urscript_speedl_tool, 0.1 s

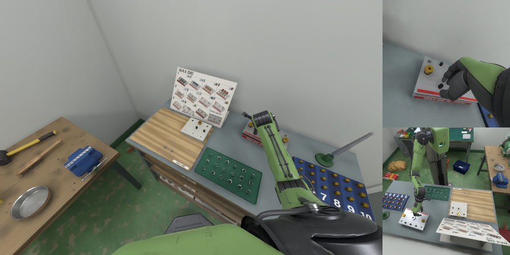R 386 585 459, 4 100 6, 80 -7 59, 21, tips 15 28 124, 24 64 126, 6 64 126, -10 40 66. Base. Camera 675, 0 77 64, 100 0 0

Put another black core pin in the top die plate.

speedl(in_tool([-0.051, -0.103, -0.024, 0.11, -0.09, 0.25]), a=5)
rq_move(202)
set_thumb([0.000, 0.000, 0.000])
set_index([0.000, 0.000, 0.000])
set_middle([0.000, 0.000, 0.000])
set_ring([0.000, 0.000, 0.000])
set_base([0.000, 0.000, 0.00])
